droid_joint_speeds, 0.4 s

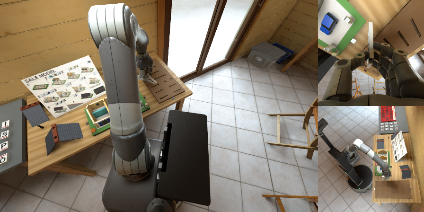R joints 74 33 -7 95 -12 55 3, 167 -590 160, -1 -9 -100, -16 -98 9, 4, tips 0 -16 175, 30 11 178, 0 11 178, -30 10 178. Torso joints 769. Base. Head -80 57. Camera -48 87 811, 9 -54 -83, -99 -17 0

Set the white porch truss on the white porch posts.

[-0.73, -0.32, -0.41, 0.64, 0.07, -0.27, 1.75, 1.00, 0.000, 0.000, 0.000, 0.000, 0.000, 0.000, 0.000, 0.000, 0.000, 0.000, 0.000, 0.000, 0.001, 0.000, 0.000, 0.000, 0.00, 0.00]
